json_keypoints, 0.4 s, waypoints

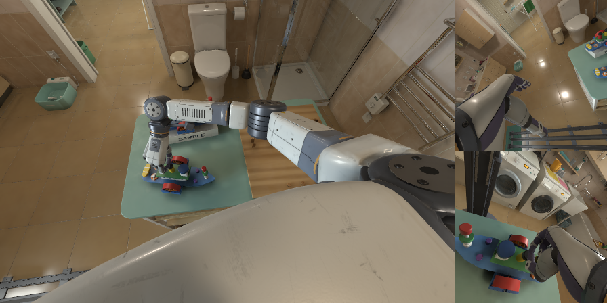R 453 70 117, 0 0 -100, -77 63 0, 0, tips 17 39 106, 20 51 107, 6 44 67, -10 41 60, -22 40 55. L 338 506 532, 0 0 -100, -100 0 0, 96, tips 15 12 123, 21 -106 124, 4 -106 125, -13 -107 122, -28 -104 102. Base. Head -23 60. Camera 111 -26 706, 46 -19 -87, -39 -92 0
{"right": {"points": [452.8, 70.2, 236.7, 460.7, 63.8, 116.7, 445.2, 76.4, 116.7], "thumb": [17.1, 39.4, 105.9], "index": [20.0, 51.2, 107.4], "middle": [6.2, 44.0, 67.2], "ring": [-9.6, 41.3, 60.1], "little": [-21.6, 40.0, 54.5]}, "left": {"points": [337.5, 505.9, 651.7, 279.6, 505.8, 531.7, 395.6, 505.8, 531.7], "thumb": [15.0, 12.0, 123.1], "index": [21.1, -105.7, 124.2], "middle": [3.9, -106.2, 125.3], "ring": [-12.6, -106.9, 121.5], "little": [-28.2, -104.4, 102.2]}, "base": [0.0, 0.0, 0.000], "head": [-0.401, 1.048]}

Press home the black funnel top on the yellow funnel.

{"right": {"points": [452.9, 70.2, 218.0, 460.7, 63.9, 98.0, 445.2, 76.5, 98.0], "thumb": [17.1, 41.5, 104.9], "index": [20.1, 48.9, 105.7], "middle": [6.2, 44.0, 68.6], "ring": [-9.6, 41.3, 60.2], "little": [-21.4, 39.8, 54.9]}, "left": {"points": [337.6, 505.8, 651.6, 279.7, 505.8, 531.6, 395.7, 505.7, 531.6]}, "base": [0.0, 0.1, 0.000], "head": [-0.399, 1.048]}
